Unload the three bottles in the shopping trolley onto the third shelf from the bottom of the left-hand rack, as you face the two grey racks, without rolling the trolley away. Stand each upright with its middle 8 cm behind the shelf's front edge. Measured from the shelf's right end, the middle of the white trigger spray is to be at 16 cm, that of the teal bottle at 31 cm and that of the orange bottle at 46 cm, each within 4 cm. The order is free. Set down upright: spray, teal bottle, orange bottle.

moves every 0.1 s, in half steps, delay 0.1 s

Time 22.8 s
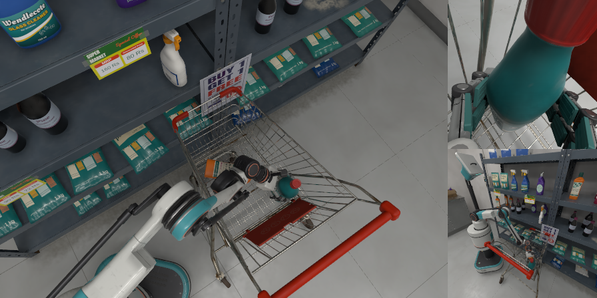C570 R575809317570570486474506404080e483680274

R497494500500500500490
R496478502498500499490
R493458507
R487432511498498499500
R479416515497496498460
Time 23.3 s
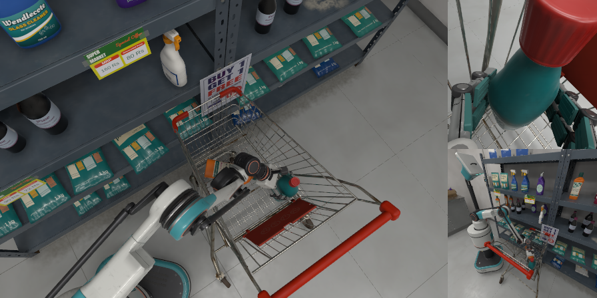C570 R574801319570570485475505403080e480673273

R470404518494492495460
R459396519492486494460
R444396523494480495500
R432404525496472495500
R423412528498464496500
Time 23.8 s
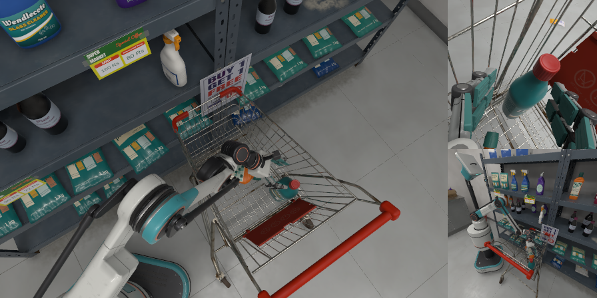C570 R563777324574567491488501401080e471654271

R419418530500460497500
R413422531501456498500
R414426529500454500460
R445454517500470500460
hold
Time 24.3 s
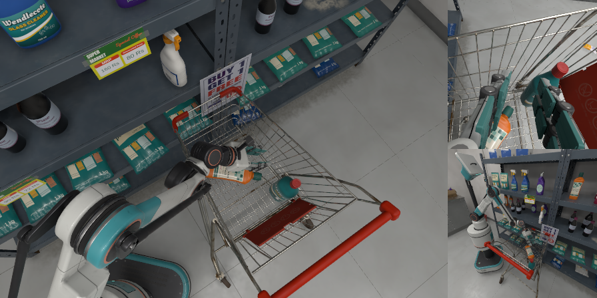C570 R540755332573566520527500404035e454630259

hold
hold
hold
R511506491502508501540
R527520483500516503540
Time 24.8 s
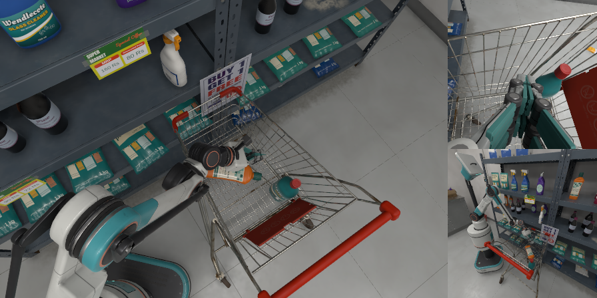C570 R541757332573566520526500403000e455630260

R545534476502524504540
R555542468504532505540
R564550463505538506540
R568554461505540506540
R562552466504534505540
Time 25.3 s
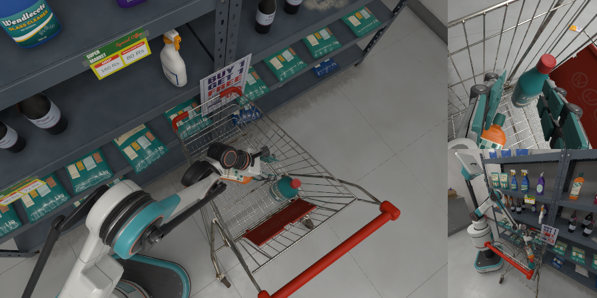C570 R558770323572569499495505400079e466643265

R553546472503528502517
R541540481502520501500
R532536486502512501500
R520526492502508501500
R511518495
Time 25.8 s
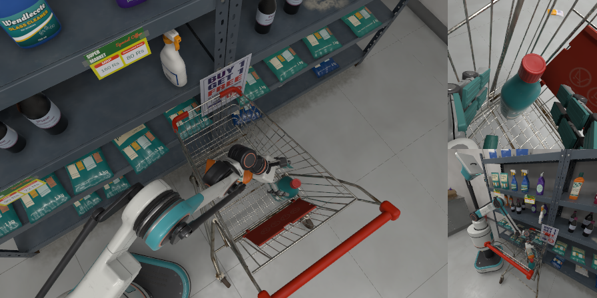C570 R569782318569571488477506403096e474655268

R504508498
R501500498
hold
hold
R501510498500502500500
R504528498
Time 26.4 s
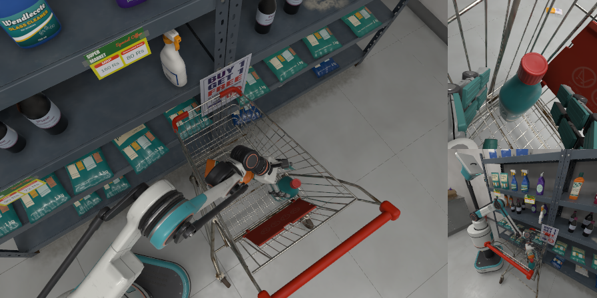C570 R570784318569571488477506403096e476658269

R510546497
R512558497502502501500
R512560497
R511558498
R508550499
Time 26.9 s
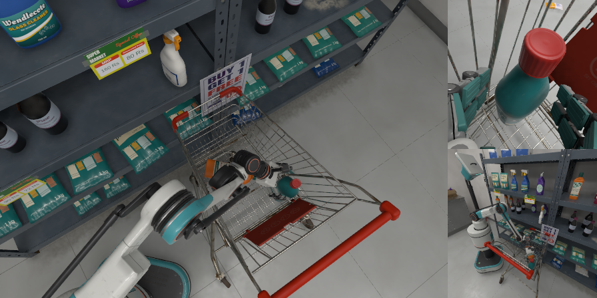C570 R573797318569572487475507403096e480668271

R507540497
R505528496
R504518498
R501508498
R498500499
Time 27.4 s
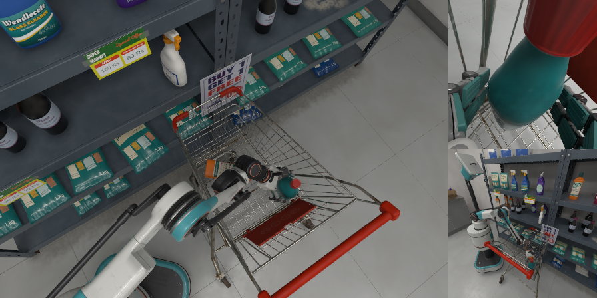C570 R575808317569572487475507403096e483678273

hold
hold
R498496499500500500460
R498496499500500500460
R498496499500500500460
hold
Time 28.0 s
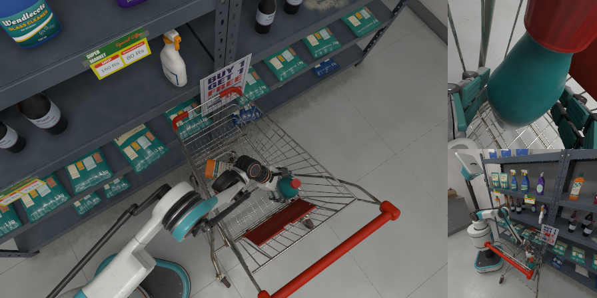C570 R575809317568572487475507403084e483679273

R498496499500500500460
R498496499500500500490
R499494502498500499490
R496476505498500499490
R494454508
R485426511498498499500
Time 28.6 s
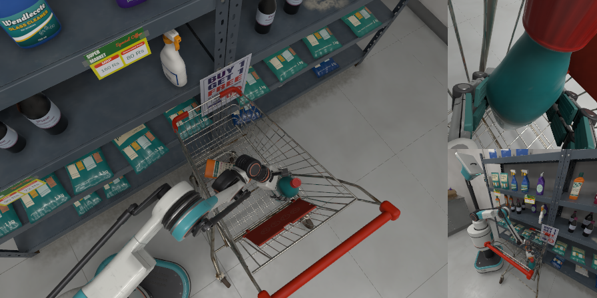C570 R575807318568572487475506403079e482675273

R475402517495496496500
R461390519492488494500
R449388520489480492500
R435392525493472493500
R424400529496466495500
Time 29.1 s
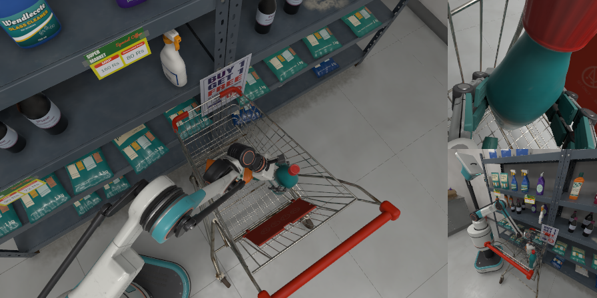C570 R565780323572568491487500401079e470652269

R416408530500458497500
R410414531501454498500
R408418532501450498500
R406420533500448500500
R408424532500448500500
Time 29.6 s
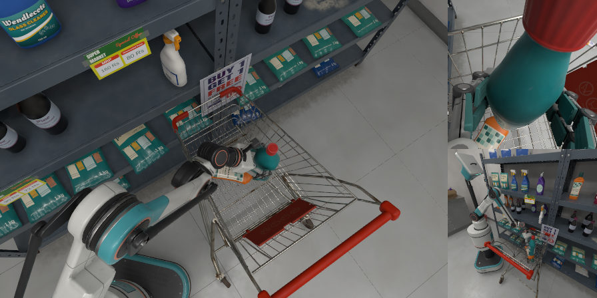C570 R541757332570568522530499405079e453628257

R408428527501446498500
R410432526503446500500
R412436525503448500500
R414440524501446498500
R413442521501446498500
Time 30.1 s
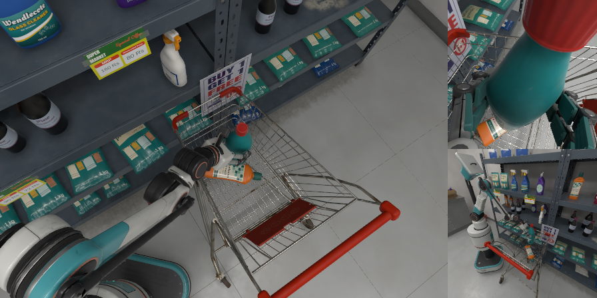C570 R516739340550568553573499432079e441613241

R415444518503446500500
R417446516502446501500
R416450513502446501500
R416456513503446500500
R416462510503446500500
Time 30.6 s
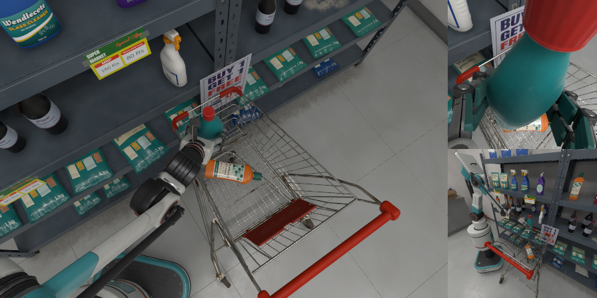C570 R494727344520568570596500473079e434608230

R414466509502448501500
R414470509503448502500
R416474510503448502500
R421478517502454501500
R428482522502460501500
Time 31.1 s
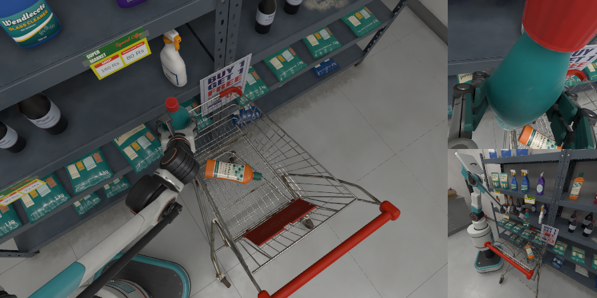C570 R468720347480568571596500527079e431606226

R437486526502468501500
R450486528502476501500
R462488525502484501500
R475492517502490501500
R489492509
